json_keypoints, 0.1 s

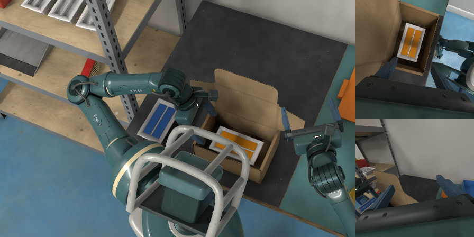R 450 -2 313, 62 77 -14, 79 -61 8, 110. L 297 223 149, 16 -36 -92, -92 -39 -1, 87. Base. Camera -221 -394 1599, 29 41 -86, 71 -70 -10
{"right": {"points": [376.3, -94.5, 330.0, 399.1, 38.2, 307.8, 501.4, -41.3, 318.1]}, "left": {"points": [278.2, 267.0, 259.1, 247.6, 202.6, 148.6, 346.6, 244.1, 149.2]}, "base": [0.0, 0.0, 0.000]}

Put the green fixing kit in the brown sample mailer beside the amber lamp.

{"right": {"points": [376.1, -94.5, 330.1, 399.0, 38.1, 307.9, 501.2, -41.5, 318.2]}, "left": {"points": [259.2, 309.4, 260.2, 227.5, 242.5, 151.5, 327.9, 280.5, 151.9]}, "base": [-0.1, -0.1, 0.000]}
